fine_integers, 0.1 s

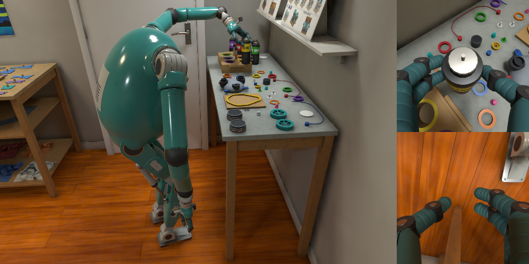R 41 -310 314, -1 -1 -100, -1 100 -1, 30, tips 0 -24 145, 12 23 147, -12 23 147. L 641 243 1020, 36 -65 -67, -88 -47 -1, 44, tips 0 31 145, 12 -31 147, -12 -30 146. Base. Camera -216 -1256 1435, 29 81 -51, 93 -36 -4
4133,-31026,31353,95,-31313,152,2951,0,-2399,14549,1152,2263,14660,-1151,2263,14660,64080,24310,101985,21779,-13123,9844,4389,0,3057,14465,1152,-3092,14653,-1151,-2994,14632,0,0,0

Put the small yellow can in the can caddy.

4140,-31024,31359,97,-31317,150,2919,0,-2372,14567,1151,2261,14708,-1152,2262,14708,66094,29035,101663,22148,-12701,10022,2935,0,14,13309,1152,-563,13863,-1151,-565,13875,-6,7,-1
